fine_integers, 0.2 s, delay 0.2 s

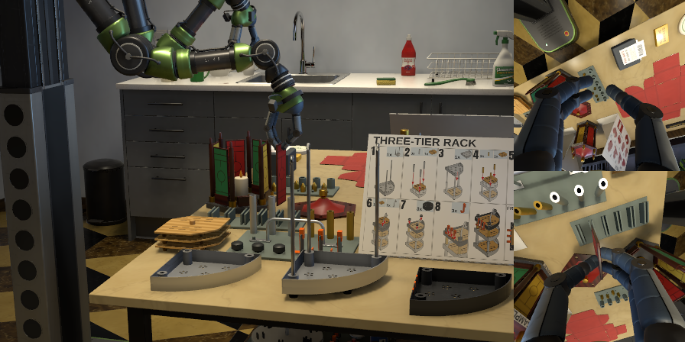R 651 -83 223, -14 2 -99, -98 14 14, 0, tips 0 -8 144, 12 7 146, -12 7 146. L 403 400 414, 0 0 -100, 49 87 0, 18, tips 0 18 145, 12 -17 146, -12 -17 146. Base. Camera 1208 -2120 639, -29 93 -22, 96 29 -2
65115,-8292,22257,20004,-22976,-1596,0,0,-758,14416,1151,721,14612,-1151,721,14615,40294,40009,41443,7930,30376,-5,1831,0,1828,14518,1151,-1729,14608,-1151,-1697,14617,0,0,0

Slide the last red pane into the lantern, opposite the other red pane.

58202,-6107,22419,15671,-26368,-1825,0,0,1571,13045,1152,-1151,13630,-1151,-1149,13633,40311,39984,41433,7929,30375,-1,1790,0,1866,14473,1151,-1690,14605,-1152,-1709,14612,-3,4,1
